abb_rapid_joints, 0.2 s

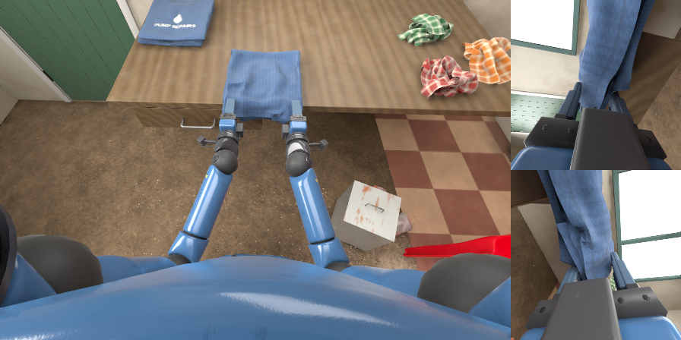R joints -17 0 104 -44 -25 -47, 642 -109 793, 100 0 -7, 7 0 100, 54. L joints -18 0 104 -47 -26 -44, 642 107 793, 100 1 -7, -7 0 -100, 52. Torso joints 467. Base. Camera 95 3 1374, 47 2 -88, 4 -100 0
T_ROB_R: MoveAbsJ [-17.4,0.3,103.9,-44.3,-25.2,-47.3], vmax, fine, tool0;
T_ROB_R: g_MoveTo 53.8;
T_ROB_L: MoveAbsJ [-18.0,0.4,103.5,-47.1,-25.6,-44.4], vmax, fine, tool0;
T_ROB_L: g_MoveTo 51.7;
Set_torso [466.7];
Set_base [0.0,0.0,0.0];

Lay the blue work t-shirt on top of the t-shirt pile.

T_ROB_R: MoveAbsJ [-17.4,0.3,104.6,-43.4,-25.7,-48.3], vmax, fine, tool0;
T_ROB_R: g_MoveTo 43.8;
T_ROB_L: MoveAbsJ [-18.1,0.4,104.2,-46.1,-26.1,-45.5], vmax, fine, tool0;
T_ROB_L: g_MoveTo 41.7;
Set_base [0.0,0.1,0.0];
